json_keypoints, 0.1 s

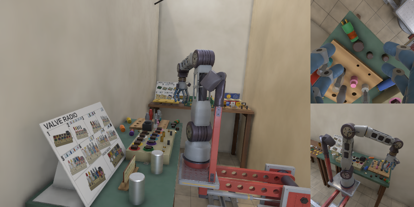R 447 -376 181, -1 0 -100, -71 71 1, 69, tips 18 -47 147, 18 39 147, -18 39 147, -18 -39 147. Base. Camera 406 1179 426, 15 -97 -18, -99 -16 4
{"arm": {"points": [447.6, -375.8, 300.6, 478.2, -407.4, 180.4, 415.1, -344.2, 180.9], "thumb": [18.4, -46.6, 147.0], "index": [18.4, 38.6, 147.0], "middle": [-18.4, 38.6, 147.0], "ring": [-18.4, -38.6, 147.0]}, "base": [0.0, 0.0, 0.000]}

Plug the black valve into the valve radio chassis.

{"arm": {"points": [505.5, -355.8, 282.6, 535.4, -374.5, 162.6, 476.1, -335.9, 162.7], "thumb": [18.4, -37.6, 147.0], "index": [18.4, 26.6, 147.0], "middle": [-18.4, 26.6, 147.0], "ring": [-18.4, -26.6, 147.0]}, "base": [0.0, 0.2, 0.000]}
